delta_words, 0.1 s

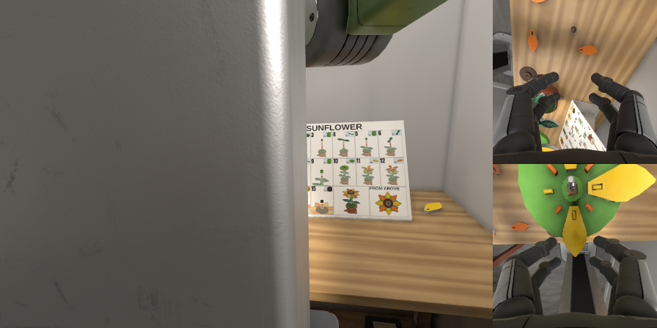R -18 120 629, 0 100 1, 97 0 -23, 55, tips 18 -35 147, 18 36 146, -18 32 146, -18 -32 146. L -213 121 853, 0 100 0, -3 0 100, 48, tips 19 32 147, 18 -32 147, -18 -32 146, -18 32 146. Base. Camera 402, -2 26 97, 100 7 0

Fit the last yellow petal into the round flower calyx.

R right 14 up 28 away 3 tipnear 1 cw 5 close 1t500499500i500499500m500503501r500497501 L right 0 open 1t500501500i500499500m500500500r500500500 B500500500
